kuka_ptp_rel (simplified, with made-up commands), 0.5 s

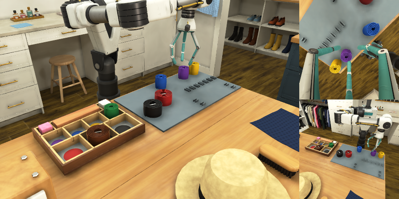R joints 101 16 -90 92 -83 98 80, 458 45 109, -1 -10 -99, -100 5 1, 66, tips 0 -39 200, 34 20 199, -34 20 199. Torso joints 340. Base. Camera 937 -999 543, -47 73 -49, 84 54 -1

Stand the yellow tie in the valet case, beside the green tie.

PTP_REL {A1 -0.91, A2 -13.34, A3 -1.02, A4 -14.39, A5 -1.34, A6 -0.84, A7 -3.11}
GRIP(66.4)
